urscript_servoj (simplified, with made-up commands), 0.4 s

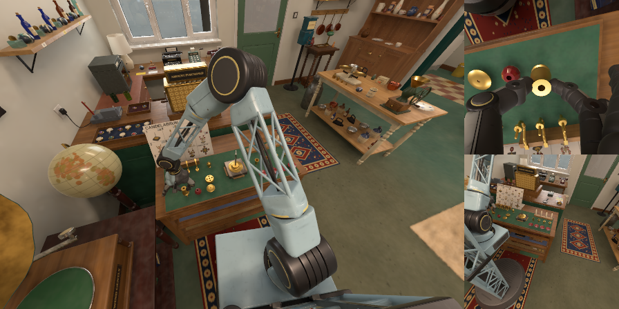R joints -16 42 35 115 -41 36 -7, 488 407 112, 0 0 -100, 8 100 0, 20, tips 0 -23 175, 30 105 171, 0 20 178, -30 105 171. Torso joints 536. Base. Head -8 49. Camera 18 193 909, 65 -9 -75, -14 -99 0
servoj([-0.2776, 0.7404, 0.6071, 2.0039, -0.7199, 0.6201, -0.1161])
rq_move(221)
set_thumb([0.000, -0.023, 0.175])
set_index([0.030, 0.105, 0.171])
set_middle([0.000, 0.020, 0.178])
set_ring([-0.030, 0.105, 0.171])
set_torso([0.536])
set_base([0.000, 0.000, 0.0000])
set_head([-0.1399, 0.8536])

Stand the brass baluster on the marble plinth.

servoj([-0.2712, 0.7381, 0.6167, 2.0050, -0.7186, 0.6268, -0.1164])
rq_move(245)
set_thumb([0.000, -0.010, 0.170])
set_index([0.030, 0.099, 0.175])
set_middle([0.000, -0.001, 0.170])
set_ring([-0.030, 0.099, 0.175])
set_base([0.000, 0.000, -0.0002])
set_head([-0.1419, 0.8543])
